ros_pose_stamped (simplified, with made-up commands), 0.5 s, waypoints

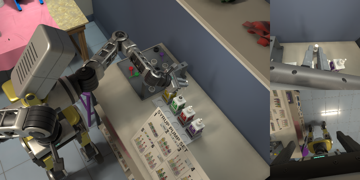R 340 -25 587, 0 0 -100, 0 -100 0, 110. L 287 632 298, 35 80 -49, 91 -41 -1, 12. Base. Camera 642 -20 1302, -40 36 -84, 62 78 4
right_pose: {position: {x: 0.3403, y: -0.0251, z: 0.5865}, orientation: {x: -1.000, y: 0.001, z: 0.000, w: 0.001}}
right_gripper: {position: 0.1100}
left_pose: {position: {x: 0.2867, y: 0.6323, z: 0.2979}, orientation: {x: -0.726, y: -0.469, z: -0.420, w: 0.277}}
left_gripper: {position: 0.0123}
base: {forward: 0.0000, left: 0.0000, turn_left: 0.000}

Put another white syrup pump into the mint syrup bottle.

right_pose: {position: {x: 0.3404, y: -0.0251, z: 0.5865}, orientation: {x: -1.000, y: 0.001, z: 0.000, w: 0.001}}
left_pose: {position: {x: 0.2867, y: 0.6320, z: 0.2247}, orientation: {x: -0.727, y: -0.468, z: -0.419, w: 0.277}}
left_gripper: {position: 0.0000}
